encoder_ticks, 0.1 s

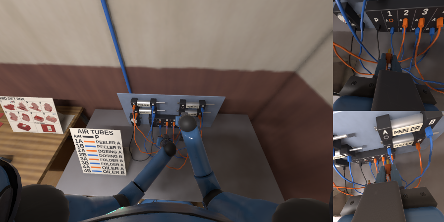R joints -23 7 116 -14 -85 19, 560 -75 1079, 64 0 -77, 0 -100 0, 16. L joints -37 1 92 -38 -70 36, 512 54 918, 64 24 -73, 0 -95 -31, 16. Torso joints 802. Base. Camera 106 3 1722, 62 3 -78, 4 -100 0
1789,2123,3371,1885,1077,2266,16,1631,2054,3094,1618,1251,2461,16,802,0,0,2048

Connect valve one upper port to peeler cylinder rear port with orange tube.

1795,2140,3343,1888,1089,2264,0,1679,2118,3001,1630,1307,2434,0,802,0,0,2048
